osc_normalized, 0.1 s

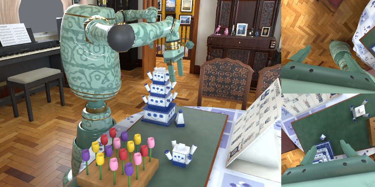R 412 -325 286, 18 -4 -98, -54 -84 -6, 78. L 347 340 317, 0 0 -100, 1 -100 0, 110. Base. Camera 219 -1314 568, 3 94 -34, 100 -3 1

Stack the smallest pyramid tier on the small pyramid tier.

[-0.007, -0.135, -0.059, 0.006, -0.006, -0.008, -0.41, 0.000, 0.000, 0.000, 0.000, 0.000, 0.000, -1.00, 0.000, 0.000, 0.000]
